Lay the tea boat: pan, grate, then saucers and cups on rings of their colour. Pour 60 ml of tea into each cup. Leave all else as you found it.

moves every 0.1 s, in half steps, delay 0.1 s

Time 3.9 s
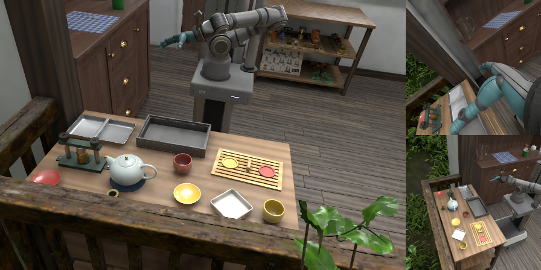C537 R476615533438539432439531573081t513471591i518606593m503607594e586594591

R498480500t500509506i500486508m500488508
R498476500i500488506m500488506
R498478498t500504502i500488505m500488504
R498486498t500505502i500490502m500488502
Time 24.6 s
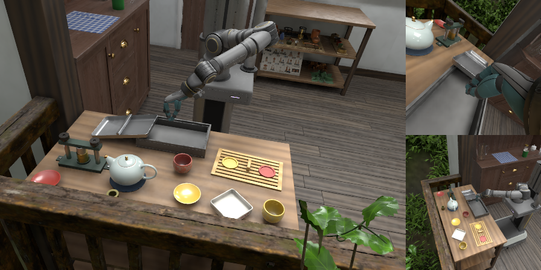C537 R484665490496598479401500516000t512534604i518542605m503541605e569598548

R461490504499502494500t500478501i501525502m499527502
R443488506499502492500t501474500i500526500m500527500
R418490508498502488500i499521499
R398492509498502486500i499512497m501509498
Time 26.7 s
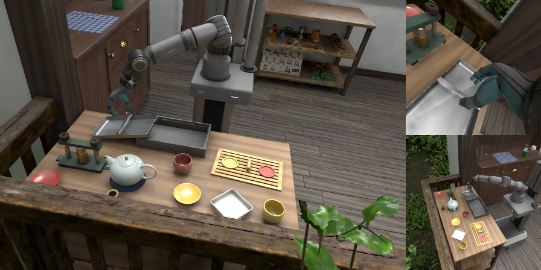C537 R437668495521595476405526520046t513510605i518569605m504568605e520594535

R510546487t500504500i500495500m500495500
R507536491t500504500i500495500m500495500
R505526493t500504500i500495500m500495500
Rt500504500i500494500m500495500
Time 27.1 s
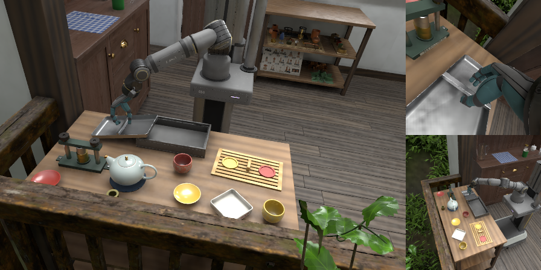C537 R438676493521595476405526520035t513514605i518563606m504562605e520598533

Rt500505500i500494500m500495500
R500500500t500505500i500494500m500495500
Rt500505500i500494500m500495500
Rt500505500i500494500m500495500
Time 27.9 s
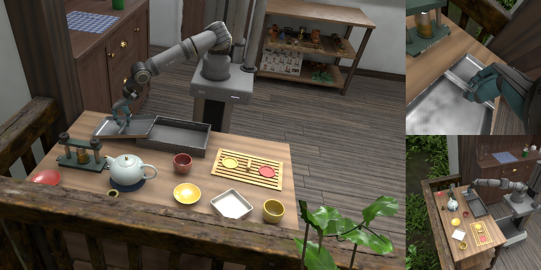C537 R439678492521595476405526520012t513525605i518549606m504550606e520598533

Rt500503499i500497499m500499499
Rt501508497i499494497m500498498
Rt501514495i499491496m500496497
Rt502517494i499488495m500495497
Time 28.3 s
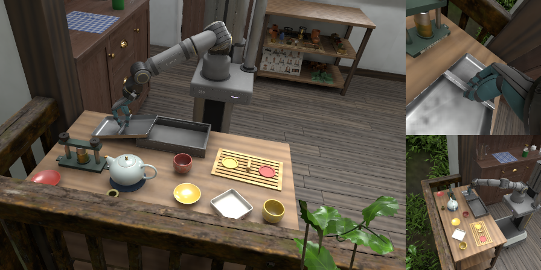C537 R439678492521595476405526520009t513526605i518547606m504548605e520598533

R500498500m500495498
R500494500
R500486500
R500474500500500502500
R500466500501500504500
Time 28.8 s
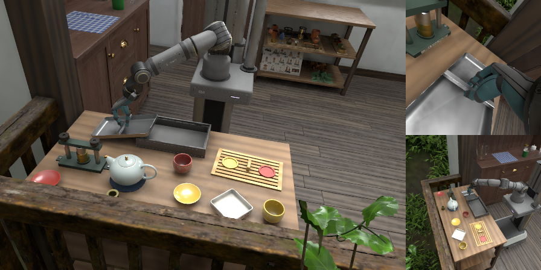C537 R439677492521595476405526520007t512527604i518547606m503548605e521598533

R500460500503500510500
R502460500504500517500
R502462500503500523500
R504466501502500525500
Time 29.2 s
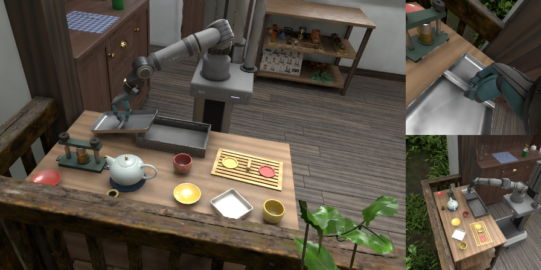C537 R439671492516596477404520520007t512527604i518547606m503548605e524596534

R502468500503500523500
R502470500503500521500
R502476500504500517500
R502482498502500512500
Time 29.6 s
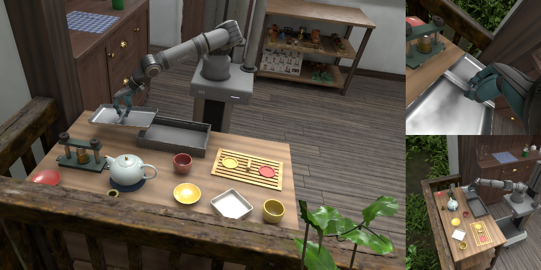C537 R439665492502598479402506520007t512527604i518547606m503548605e532596533

hold
hold
hold
R506498501
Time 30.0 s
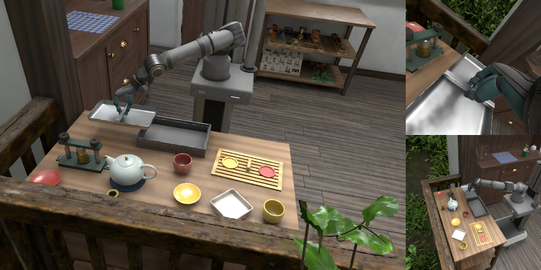C537 R439663492496598480402500520007t512527604i518547606m503548605e535597533

R514498500
R528498500
R543500498500498500500
R561500499
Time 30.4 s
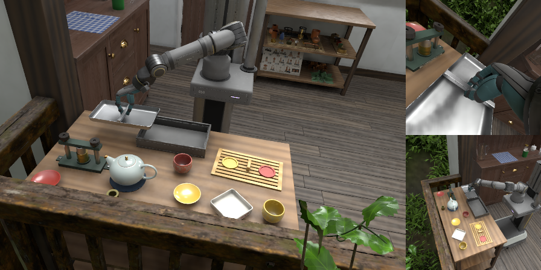C537 R441663492496598480402500520007t512527604i518547606m503548605e537597534

R577500497500498500500
R595500498500498500500
R607502498500496500500e588504533
R616502497
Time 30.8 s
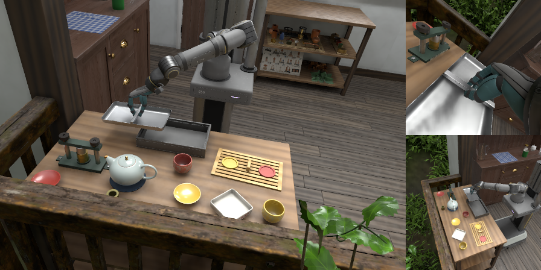C537 R454663492496598479402500519007t512527604i518547606m503548605e547596537

R618502495500496498500
R608502496
R593504497500496498500
R573510499
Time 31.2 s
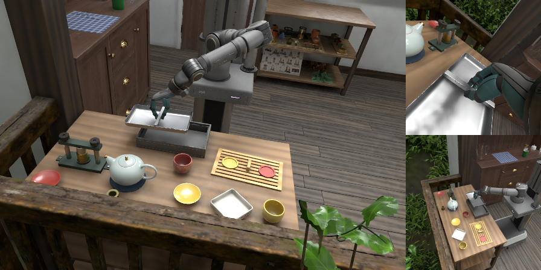C537 R475664491497598479401500517007t512527604i518547606m503548605e563597544

R557514498502498500500
R536514499
R522510499
R510506499
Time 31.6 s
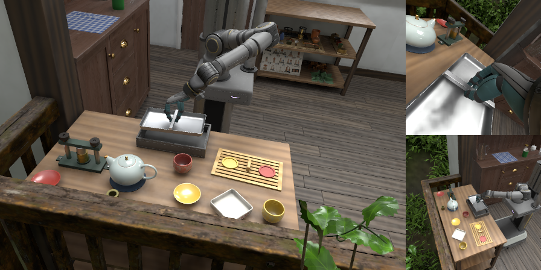C537 R487666490497598480401500515007t512527604i518547606m503548605e571599549

hold
hold
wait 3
R498504500
R498514500502502500500
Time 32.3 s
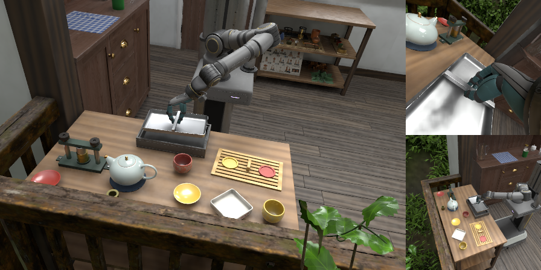C537 R488667490497598480401500515007t512527604i518547606m503548605e571600549

R496528499502506502500
R496540499504508503500t502515495m500494497
R498550500
R498552500
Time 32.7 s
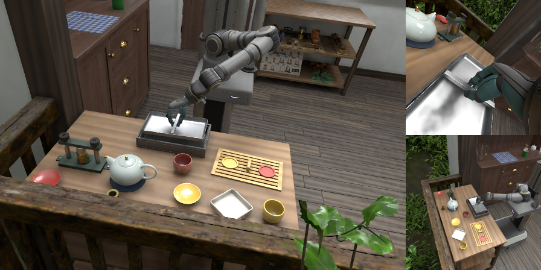C537 R488672490495598481402499518007t512527604i518547606m503548605e571603547

R498546500
R498538502
R500526500
R500518500
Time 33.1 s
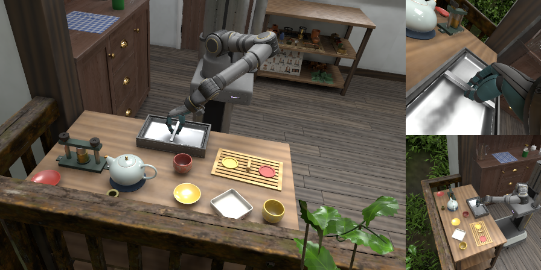C537 R488681490495598482402498519007t512527604i518547606m503547605e571608545

hold
hold
R498500502
hold
hold
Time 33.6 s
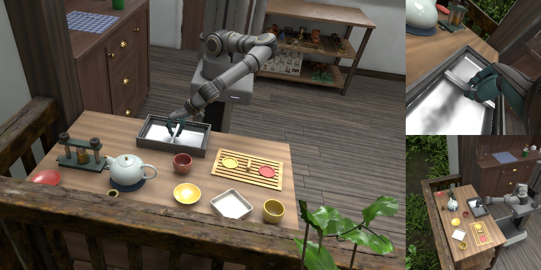C537 R488683490495598482402498519007t512527604i518546606m503547605e571609545

Rt501508498i499494498m500497499
Rt499500500i500500501m500500501
Rt500499500i500501500m500501500
R500502500t500499499i500501499m500502499
Rt500498500i500502499m500502499
Rt500498500i500503500m500503500
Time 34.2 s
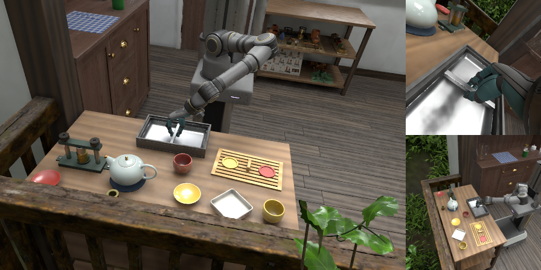C537 R488683490495598482402498519011t512525605i518548606m503549605e571609545

Rt501492500i500511499m500509500
Rt501494500m500509500
Rt500497500
Ri500503500
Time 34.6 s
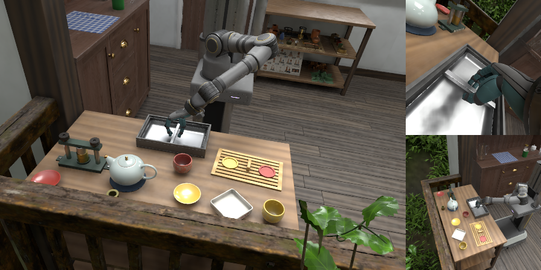C537 R488683490495598482402498519024t513520605i518556605m503556605e571609545

hold
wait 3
R498492502t500495500i500505500m501505500
R499482504498498500500t500489500i500511500m501511500
R501466506498496500500t500487500i500513500m500513500
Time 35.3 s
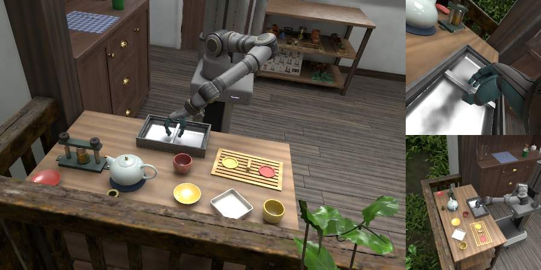C537 R488683490495598482402498519029t512519605i518560605m503560605e571609545

R505454509496494499500m500509500
R520448503492496499500
R541454494486496498500
R568468480482500501500
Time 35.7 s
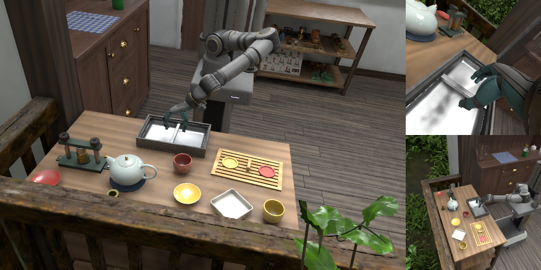C537 R489676491496598479401499516054t512506605i518573605m503573605e572603548

R589484469475502502500
R604494463473504504500
R611496462471504504500
R613498460471504504500
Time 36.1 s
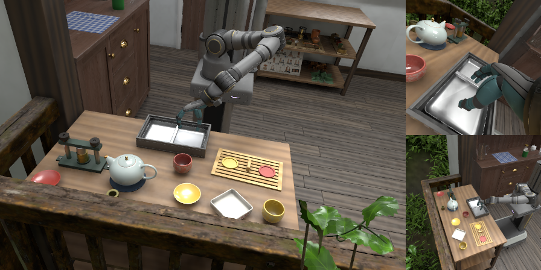C537 R504671486494594466401500517055t512506605i518573605m504573605e581606558

R613500458471504504500
R613502458471504506500
R611504458471504506500
R611506460469504506500
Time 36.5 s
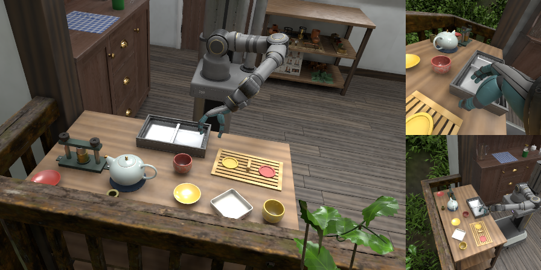C537 R524671478490586450402500520055t512506605i518573605m504573605e589616567

R611508460469502504500
R607508461471502504500
R599510462475502504500
R584508468479502505500
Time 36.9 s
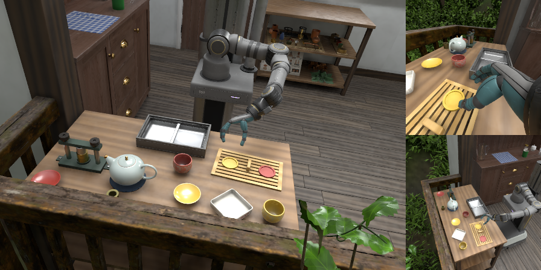C537 R544672470485574435402500522055t512506605i518573605m504573605e592629573

R566506475481502503500
R545504482488502502500
R528502488492502501500
R513502494496500499500
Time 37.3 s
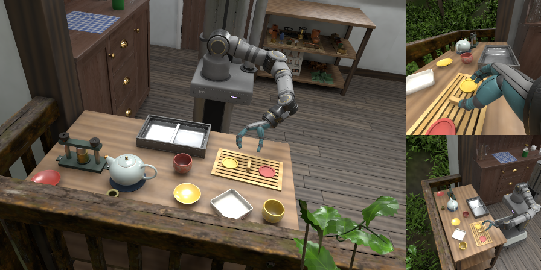C537 R557673464482565427403500524055t512506605i518573605m504573605e591637572

hold
hold
hold
hold
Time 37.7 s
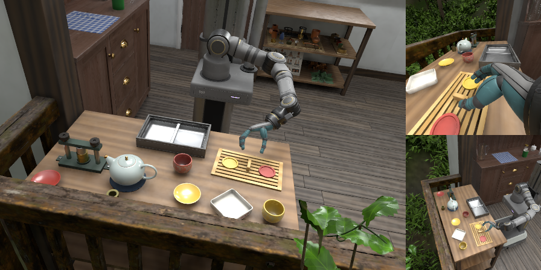C537 R559673464482564425403500524055t512506605i518573605m504573605e591638572

hold
R496498497
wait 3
R497504495t500503500i500496500m500497500
R495512491t500505500i500494500m500495500
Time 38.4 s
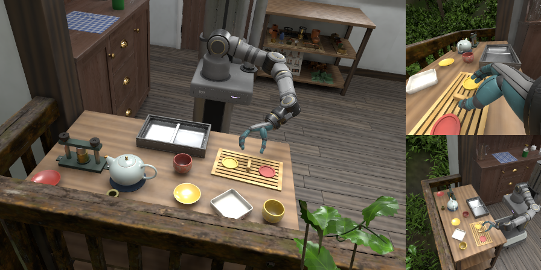C537 R559673463482564425403500524055t512506605i518573605m504573605e591638572

R493526481m500495500
R492538473t500504500i500495500m500495500
R490544468500502500500t500504500i500495500m500495500
R492542471t500504500i500495500m500495500
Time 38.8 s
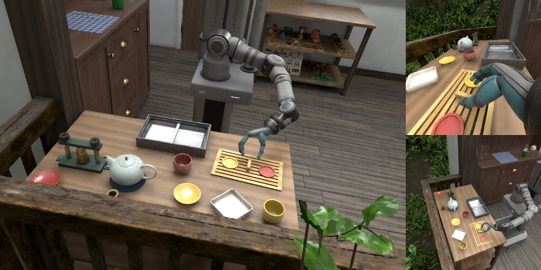C537 R558678460482564426403500524043t512511605i518566605m504567605e589639569

R493534477t500504500i500495500m500495500
R494524485t500504500i500495500m500495500
R495512491t500504500i500496500m500495500
Rt500505500i500496500m500495500
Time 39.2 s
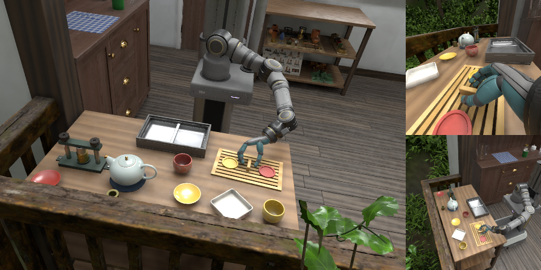C537 R557684456481564426403500525032t513515605i518560605m504560605e586643563

Rt500505500i500496500m500495500
Rt500505500i500496500m500495500
Rt500505500i500495500m500495500
Rt500505500i500495500m500495500
